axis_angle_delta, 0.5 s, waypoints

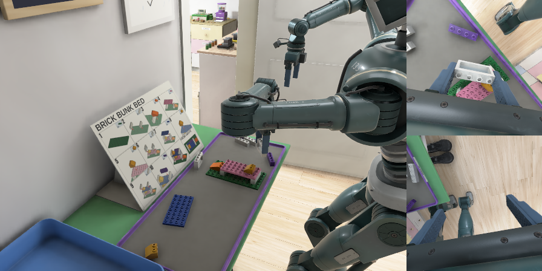R 380 -276 229, 0 0 -100, 0 -100 0, 110. L 361 82 105, -3 -1 -100, -62 79 1, 62. Base. Camera 54 998 675, 45 -75 -49, -86 -51 -1

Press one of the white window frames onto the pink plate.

right position: 0.0 0.0 0.0
left position: -1.2 3.9 0.2; rotation: 0.01 0.01 -1.00 25.7; gripper: 5.2
base: 0.0 0.0 0.0
